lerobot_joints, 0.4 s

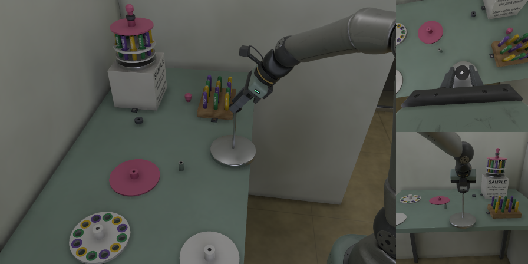R joints 51 11 -6 111 44 43 -81, 411 -372 190, 58 -5 -81, -8 -100 1, 35. Torso joints 464. Base. Camera 378 486 767, 13 -77 -62, -99 -16 -2
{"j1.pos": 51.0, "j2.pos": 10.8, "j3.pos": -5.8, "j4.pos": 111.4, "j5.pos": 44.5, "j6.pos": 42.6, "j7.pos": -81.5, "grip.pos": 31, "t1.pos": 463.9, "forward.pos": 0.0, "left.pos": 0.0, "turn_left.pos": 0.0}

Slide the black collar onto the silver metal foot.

{"j1.pos": 51.3, "j2.pos": 11.6, "j3.pos": -5.5, "j4.pos": 112.4, "j5.pos": 45.8, "j6.pos": 41.5, "j7.pos": -83.2, "grip.pos": 23, "t1.pos": 463.8, "forward.pos": 0.0, "left.pos": 0.0, "turn_left.pos": 0.0}
